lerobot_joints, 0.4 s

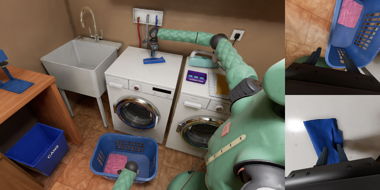R joints 107 77 -110 81 94 -87 -32, 729 -778 896, 0 0 -100, 57 -82 0, 29. L joints 61 35 -114 105 -130 49 -77, 544 61 390, 4 -19 -98, 27 -94 20, 71. Torso joints 549. Camera 365 422 1549, 26 -69 -68, -93 -38 3
{"right_j1.pos": 107.4, "right_j2.pos": 77.2, "right_j3.pos": -110.2, "right_j4.pos": 81.0, "right_j5.pos": 93.8, "right_j6.pos": -87.1, "right_j7.pos": -31.8, "right_grip.pos": 26, "left_j1.pos": 61.4, "left_j2.pos": 34.7, "left_j3.pos": -114.5, "left_j4.pos": 104.7, "left_j5.pos": -130.3, "left_j6.pos": 49.0, "left_j7.pos": -77.3, "left_grip.pos": 65, "t1.pos": 549.2}

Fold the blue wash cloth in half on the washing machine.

{"right_j1.pos": 110.7, "right_j2.pos": 77.3, "right_j3.pos": -111.3, "right_j4.pos": 81.5, "right_j5.pos": 94.3, "right_j6.pos": -89.2, "right_j7.pos": -50.2, "right_grip.pos": 39, "left_j1.pos": 61.5, "left_j2.pos": 34.8, "left_j3.pos": -114.5, "left_j4.pos": 104.8, "left_j5.pos": -130.3, "left_j6.pos": 49.1, "left_j7.pos": -77.3, "left_grip.pos": 65, "t1.pos": 548.4}
